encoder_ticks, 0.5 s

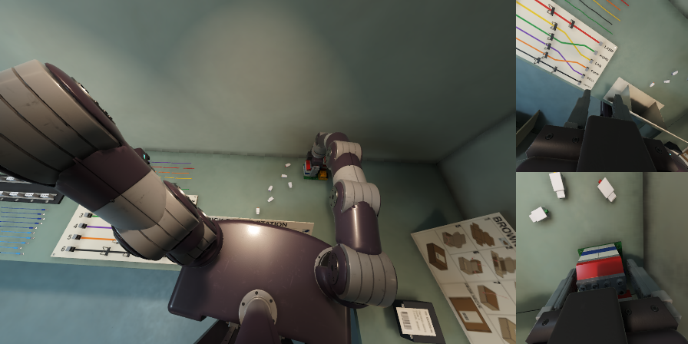R joints -3 87 4 45 0 43 -94, 590 -163 63, 0 -1 -100, 99 12 0, 88. L joints 59 -5 17 124 0 44 -29, 201 417 403, 0 0 -100, 49 -87 0, 42. Torso joints 847. Base. Head 12 60. Camera 8 15 926, 49 10 -87, 21 -98 0
2016,3041,2093,2562,2042,2541,979,88,2716,1991,2240,3455,2050,2554,1715,42,847,0,0,2048,2184,2730

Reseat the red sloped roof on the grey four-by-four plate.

2016,2925,2119,2655,2042,2537,980,88,2717,1991,2240,3456,2050,2554,1714,42,847,0,0,2048,2184,2730
